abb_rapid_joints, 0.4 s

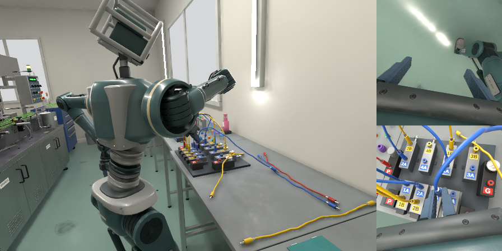R joints 104 -3 -118 103 61 -75 121, 456 50 998, 61 -6 -79, -10 -100 0, 12. L joints 73 105 -146 127 -149 36 -128, 88 404 791, 0 -2 -100, 0 -100 2, 110. Torso joints 471. Base. Camera -364 -677 1332, 70 68 -22, 68 -73 -6
T_ROB_R: MoveAbsJ [104.1,-2.7,-118.1,102.8,61.0,-74.8,120.5], vmax, fine, tool0;
T_ROB_R: g_MoveTo 12.3;
T_ROB_L: MoveAbsJ [72.6,104.6,-145.8,127.3,-149.1,35.9,-128.2], vmax, fine, tool0;
T_ROB_L: g_MoveTo 110.0;
Set_torso [470.6];
Set_base [0.0,0.0,0.0];

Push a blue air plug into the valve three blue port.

T_ROB_R: MoveAbsJ [100.2,-5.3,-123.7,98.4,51.2,-69.2,120.5], vmax, fine, tool0;
T_ROB_R: g_MoveTo 0.3;
T_ROB_L: MoveAbsJ [72.5,104.7,-145.8,127.3,-149.1,35.9,-128.2], vmax, fine, tool0;
Set_base [0.1,0.1,0.0];
